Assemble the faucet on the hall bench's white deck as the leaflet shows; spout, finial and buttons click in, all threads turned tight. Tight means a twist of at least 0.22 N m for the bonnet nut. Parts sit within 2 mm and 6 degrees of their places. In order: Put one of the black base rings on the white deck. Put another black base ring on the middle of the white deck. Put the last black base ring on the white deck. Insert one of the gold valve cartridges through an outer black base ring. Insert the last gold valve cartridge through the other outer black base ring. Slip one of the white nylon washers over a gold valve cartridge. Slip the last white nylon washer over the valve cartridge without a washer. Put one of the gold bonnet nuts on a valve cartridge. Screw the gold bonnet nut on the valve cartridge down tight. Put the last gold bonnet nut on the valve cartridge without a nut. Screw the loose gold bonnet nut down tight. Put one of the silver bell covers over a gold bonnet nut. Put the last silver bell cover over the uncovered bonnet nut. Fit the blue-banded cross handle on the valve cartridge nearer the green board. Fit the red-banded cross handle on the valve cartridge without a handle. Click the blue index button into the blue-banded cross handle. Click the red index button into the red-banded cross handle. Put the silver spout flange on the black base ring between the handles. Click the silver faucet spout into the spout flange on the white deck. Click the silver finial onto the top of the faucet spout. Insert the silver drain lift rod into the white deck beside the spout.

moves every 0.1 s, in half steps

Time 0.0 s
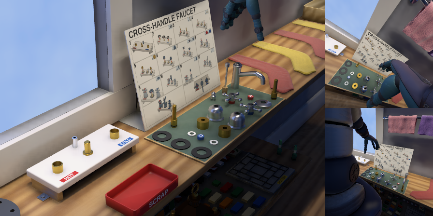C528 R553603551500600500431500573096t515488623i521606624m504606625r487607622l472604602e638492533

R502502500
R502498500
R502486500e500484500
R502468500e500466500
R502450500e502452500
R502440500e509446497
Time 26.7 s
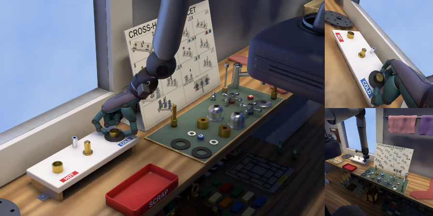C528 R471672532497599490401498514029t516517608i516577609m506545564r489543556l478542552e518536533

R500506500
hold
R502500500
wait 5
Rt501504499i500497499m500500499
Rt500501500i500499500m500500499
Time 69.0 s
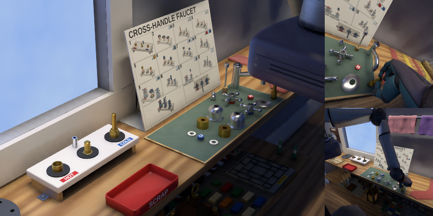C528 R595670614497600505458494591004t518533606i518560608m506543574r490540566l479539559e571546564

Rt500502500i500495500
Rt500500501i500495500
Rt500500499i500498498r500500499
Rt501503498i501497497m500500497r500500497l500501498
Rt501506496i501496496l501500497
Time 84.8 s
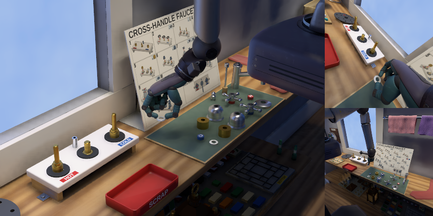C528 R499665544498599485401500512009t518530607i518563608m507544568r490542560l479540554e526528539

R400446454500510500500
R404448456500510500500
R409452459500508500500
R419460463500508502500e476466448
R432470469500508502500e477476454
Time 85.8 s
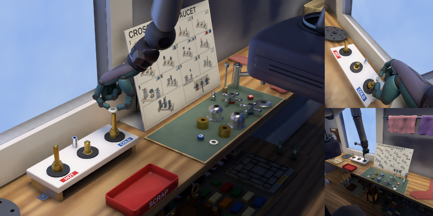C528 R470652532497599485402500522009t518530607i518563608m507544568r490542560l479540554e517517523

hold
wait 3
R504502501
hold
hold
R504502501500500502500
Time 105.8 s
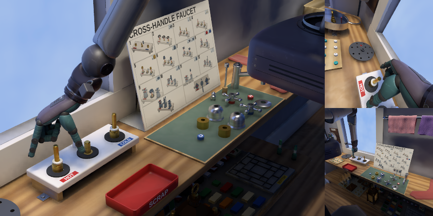C528 R440658492504599486401502488068t515490624i515602625m507543574r490540566l479539559e508531516

R522462516502510500500t500514501i500486501
R542454531502514500500t500512500i500487500
R567456553502516500500t500513500i500487500
R588466571502518500500t500513500i500489500
R601480581502518500500t500504500i500497500
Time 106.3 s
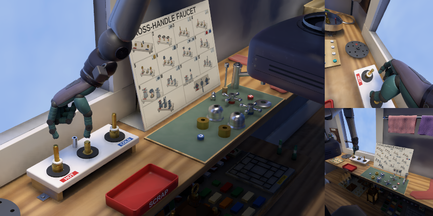C528 R450649500502599487400502498036t516511624i515581625m507543574r490540566l479539559e510517509

R606490584500518502500t500507500i500493500m500500497r500500498l500500498e522464512
R608500584500518500500t500502500i500498500m499500500r500500501l500500501
R610506584500516500500t500503500r500500501l500500501
R608508586502516500500t500502500i500497500m500500501r500500501l500500501
R608510586502516500500t499500500i500501500m500500501
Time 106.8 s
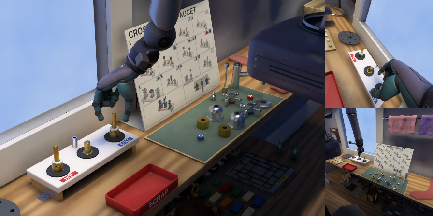C528 R474648519500599487401501511028t515516625i515576625m506543574r490540566l479539560e515512515

R608510586502518500500
R608512584500518500500e530506553
R608512584500518500500e534510556
R606514584502516500500
R606516584502516500500
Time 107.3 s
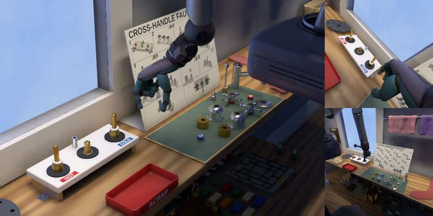C528 R497651538497599488403500525029t515516625i515578625m506543575r490540566l478539560e522514528

R606518584502516500500
R607524582500518498500
R605530581502518498500
R599542576502518500500
R592550573502516500500e543558559
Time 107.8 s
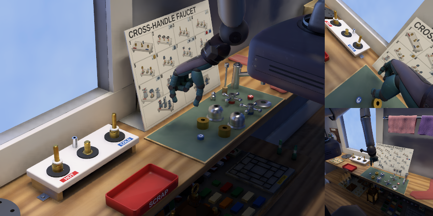C528 R518655554497599489407501536029t515516625i515578625m506543575r490540566l478539560e533520542

R576560558500516500500e533566550
R556562543502516500500
R534558526502516500500
R520546513502512500500
R509532506
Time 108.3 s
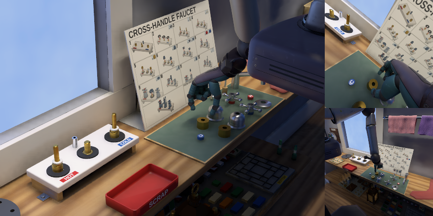C528 R532668565495599491412500548029t515516625i515578625m506543575r490540566l478539560e539534551

R504520503
R502510500
hold
R500502498500502500500
hold
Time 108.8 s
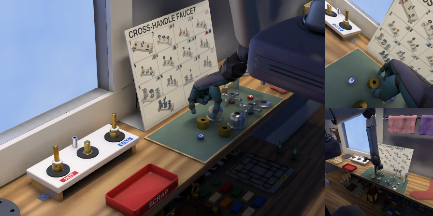C528 R533671566495599491413500549029t515516625i515578625m506543575r490540566l478539560e539536551

hold
hold
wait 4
R500510500
R500520500
R500530498
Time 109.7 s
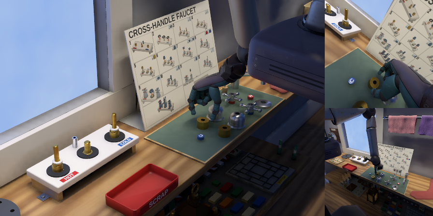C528 R532672566495599491413500549029t515516625i515578625m506543575r490540566l478539560e539538552

R500534498
R500528498
R502518500
R502508500
hold
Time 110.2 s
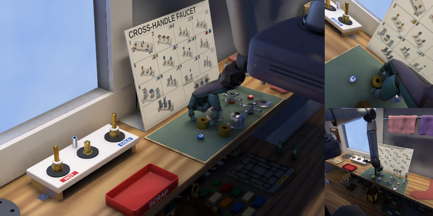C528 R532677566495599491413500549029t515516625i515578625m506543575r490540566l478539560e539542552

hold
R500502498t500505500i499495500
hold
Rt500505500i500495500
Rt500505500i500495500
Rt500504500i500495500
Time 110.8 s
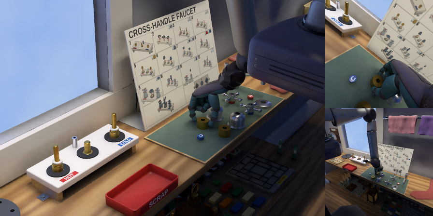C528 R532677566495599491413500549021t515522625i515572625m506543574r490540566l478539560e539543552

Rt500505500i500495500
Rt500501500i500498500
Rt501506498i501493498m500500499r500500499l500500499
Rt501512497i502488497m500500497r500500497l501500497
Rt501515496i502485496
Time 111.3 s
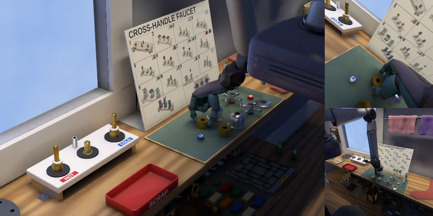C528 R532677566495599491413500549017t515524624i516569625m506543572r490540564l479539558e539543552

Ri502487497m500500497r500500497l501501497
R502498500i501486497m500500497r500500497l501501497
R500492498m500500497
R495480495m500500497r500500497l500500498
R485466490502498500500
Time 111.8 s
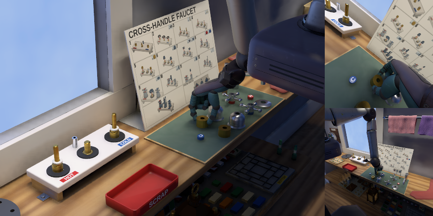C528 R532675565495599491413500549017t515525624i515569625m506543568r490540560l479540554e539541552

R463452478502494500500m500500497r500501497l500500498
R441444464500490500500
R416442452500488500500m500500497r500501498l500501498
R403444444500486500500e447436439
R396448439500486500500m500501498r499501499
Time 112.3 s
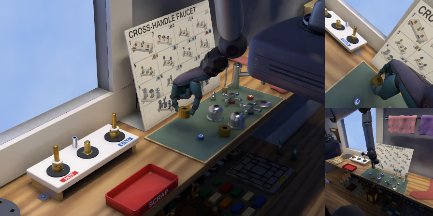C528 R516663557495600491409500542017t515525624i515569625m506543564r490541557l478541552e531528544

R394450439498486500500
R394450439498486500500
R394450439500486500500m500501499r500501499l500501499
R395450437500486500500
R394452439500486500500
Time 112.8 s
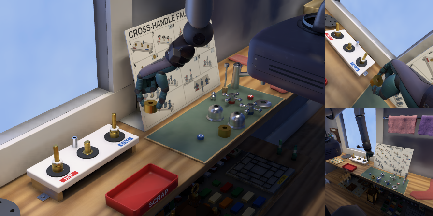C528 R492652543497599490405500532018t515525624i515569625m506545563r490543556l478542551e523516530

R398454441500486500500
R405458445500486502500e485466451
R420466453500488502500
R433478461500488500500
R454500472500492500500
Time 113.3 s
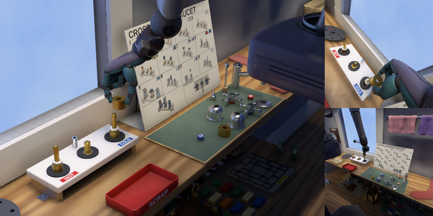C528 R473644533498599490403500523018t515525624i515569625m506545563r490543556l478542551e520509520

R472522483
R489536492
R496538497
R502530500
R502520500
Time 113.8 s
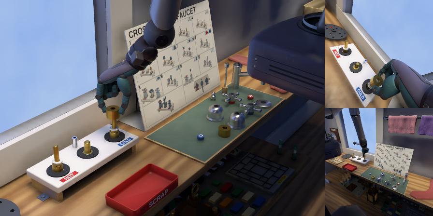C528 R470651531498599490402500522018t515525624i515569625m506545563r490543556l478542551e516515520

hold
hold
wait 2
R504502499502500502500
R506504499
R506510499502500502500
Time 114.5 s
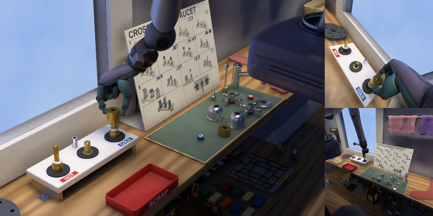C528 R470652531497599490402499522018t515525624i515569625m506545563r490543556l478542551e515516519

R504512499
R502514498
R500514500t500513497i503485496
R502514500
R502514500
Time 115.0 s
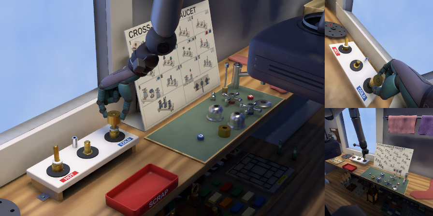C528 R470655531497600491402499522018t515524624i516569625m506545563r490543556l478542551e514519519

R502514500
R502514500
R502514500
R502514498
R502514498
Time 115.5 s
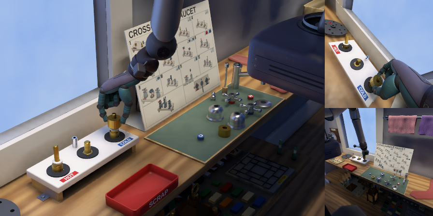C528 R470658531496600491402499522018t514524624i516569625m506545563r490543556l478542551e513522520

R502514498
R502514500
R502514500
R502514500
R502514500
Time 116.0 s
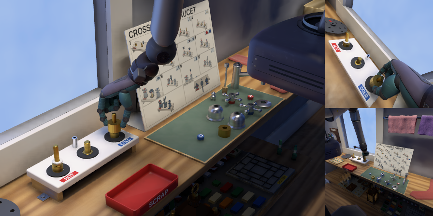C528 R471661531497600491402499522018t514524624i516569625m506545563r490543556l478542551e512525520

R502512500
R500510500
R502500498t502514497i501487497
hold
hold
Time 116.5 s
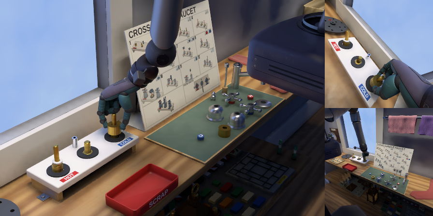C528 R470662531497600491402499522018t514525624i515570626m506545563r490543556l478542551e512526520

hold
hold
R502496500
hold
R502498500
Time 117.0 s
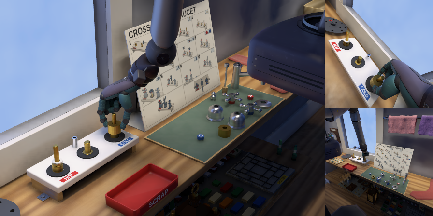C528 R471662531497600491402499522018t515525624i515570626m506545563r490543556l478542551e512525520

R502496500
hold
R500500500
hold
R502504500
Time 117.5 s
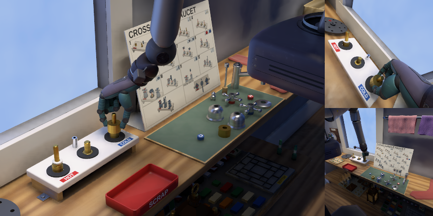C528 R470661531496600491402499522018t515525624i515570626m506545563r490543556l478542551e512525520

R502506498
R502506500
hold
R502502500
hold
hold
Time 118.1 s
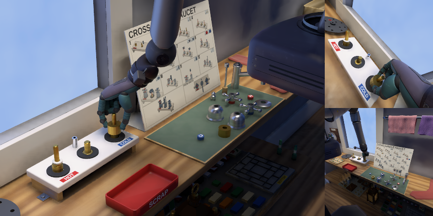C528 R470662531497600491402499522018t515525624i515570626m506545563r490543556l478542551e512526520

Rt501505499i501495499m500500501r500500501l500500501
Rt500496500i500504500m500500502r500499502
Rt498495500i501505500m500500503l500499502
Rt492497500i507502500r500499502l501499502
Rt485502500i514497500m500500502r500500502
Rt482508500i517492500m500500502r500500502l501500502
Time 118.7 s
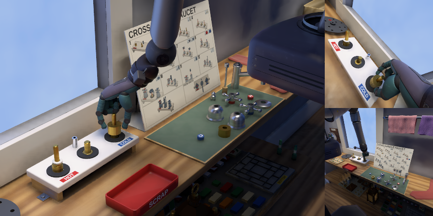C528 R470662531496600491402499522022t504522624i526572626m506545566r490541559l478541553e512526520

Rt487510500i512491500r500500502
Rt496510500i504491500m500500502
Rt505511500i497490499
Rt509511500i494490498r500500501
Rt509507500i494493498l500500501
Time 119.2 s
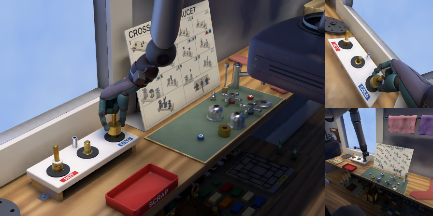C528 R470662531497600491402499522006t497532625i533562626m506545568r490541561l479541555e512526520

Rt510506500
Rt510505499i493494497m500500501
Rt512505499i492494497
Rt513505498i491494497
Rt514507498i491494498
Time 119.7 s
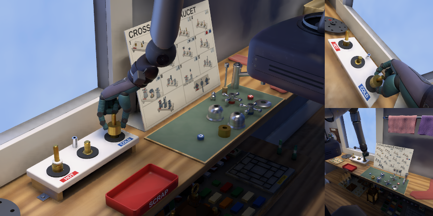C528 R470662531496600491402499522015t504527625i525567626m506545569r490541561l478541555e512526520

R502500498502500498500t513508498i491493498
Rt512510498i492491498
Rt510511497r500500501
R502500498500500500500t505500499i497501500
Rt503497499i499503500
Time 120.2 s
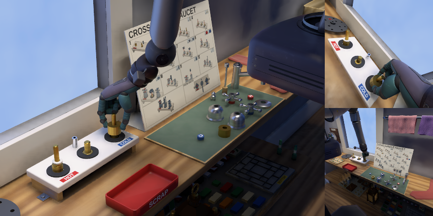C528 R470662531497600492402499522019t516524624i514571626m506545569r490541562l478541556e511526519

Rt501496500i499504500
Rt496497500i504503500
Rt487500500i512500500
Rt481506500i518494500
Rt482509500i516491500
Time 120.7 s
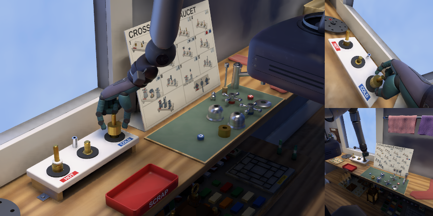C528 R470662531497600491402499522020t501523625i529571626m506545569r490541562l478541556e511526519

Rt491510500i508490499
Rt501511500i499490499
Rt508512500i494489498
Rt510508500i494492498
Rt510506500
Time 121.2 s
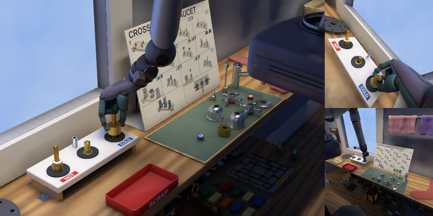C528 R470662531497600491402499522007t497532625i532562626m506545569r490541562l478541556e511526519

Ri494494498
Rt511505499i493495498
Rt512506498i491495497
Rt514506498i491495497
Rt514508498i491493498
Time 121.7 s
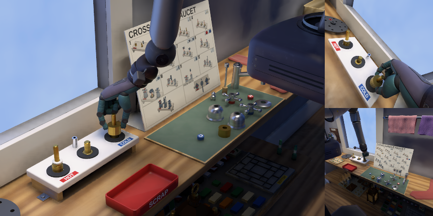C528 R470662531497600491402499521016t506526625i523568626m506545569r490541562l478541556e511526519

Rt513509498i492492498
Rt511511497
Rt506501499i496500500
Rt503498499i498503500
Rt502496500i498505500
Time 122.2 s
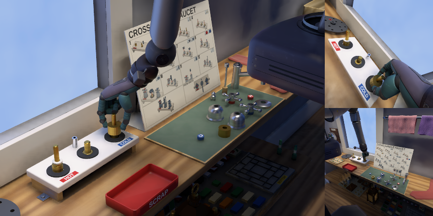C528 R470662531497600491402499521021t516523624i514572626m506545569r490541562l478541556e511526519

Rt499497500i501503500
R502502500t491499500i509501500
Rt483504500i516496500
Rt481509500i518492500
Rt487510500i511491500
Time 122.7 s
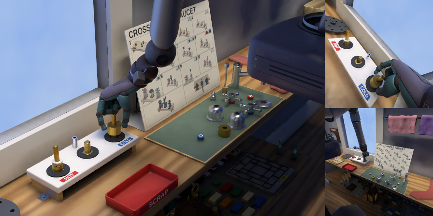C528 R470662531497600491402499522017t498525625i532569626m506545569r490541562l478541556e511526519

Rt497511500i503490499
Rt506511499i496489498
Rt509511499i494489497
Rt509506500i494493498
Rt509505500
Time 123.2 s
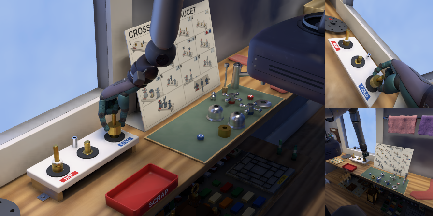C528 R470662531497600491402499522007t498532624i532562626m506545569r490541562l478541556e511526519

Rt510505500i493494498
Rt512505499i492495498
Rt513505498i491495497
Rt514506498i491494497
Rt514508497i492492497
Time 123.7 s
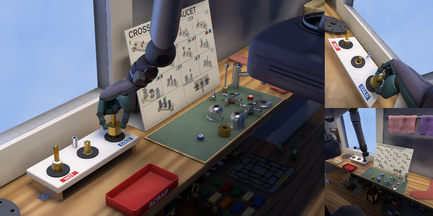C528 R470662531497600491402499521017t508525624i522569626m506545569r490541562l478541556e511526520

Rt512510498i492491498
Rt510511497
Rt504500500i497501500
Rt502497500i499504500
Rt499496500
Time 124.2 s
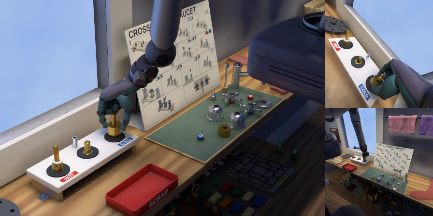C528 R470662531497600491402499522022t517522625i514573626m506545569r490541562l478541556e511526519

Rt493497500i505502500
Rt485501500i513498500
Rt480507500i518493500
Rt483510499i515491499
Rt494510499i507491499
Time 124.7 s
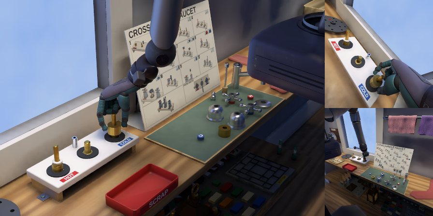C528 R470662531497600491402499522013t495527624i534566625m506545569r490541562l478541556e511526520

Rt503511500i498490499
Rt509511500i494489499
Rt509507500i494492498
Rt509506500
Rt510505500i494494498
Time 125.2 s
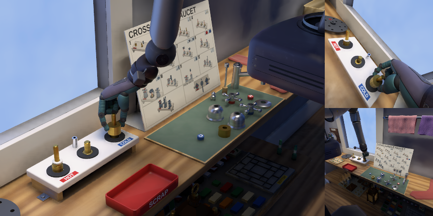C528 R470662531497600491402499522007t498532624i531562626m506545569r490541562l478541556e511526520

Rt512505499i493495498
Rt513505498i491495497
Rt514506498i491494497
Rt514507498i491493498
Rt513509498i492492498
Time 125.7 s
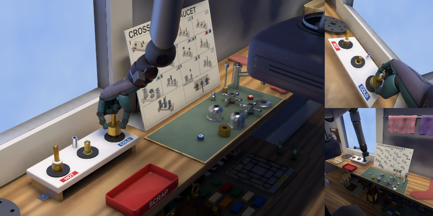C528 R470662531497600491402499521017t509525625i520569626m506545569r490541562l478541556e511526520

Rt511510497
Rt506500500i496500500
Rt503498500i498503500
Rt502496500i499504500
Rt497497499i502503499
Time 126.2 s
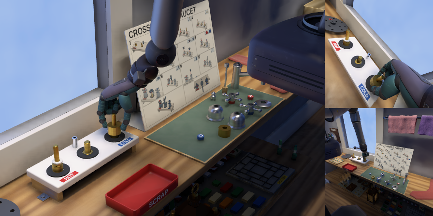C528 R470662531497600491402499522023t517521625i514573626m506545569r490541562l478541556e511526520

Rt489500500i510500500
Rt482505500i517495500
Rt482509500i518491500
Rt489510500i510491500
Rt499510499i501491499
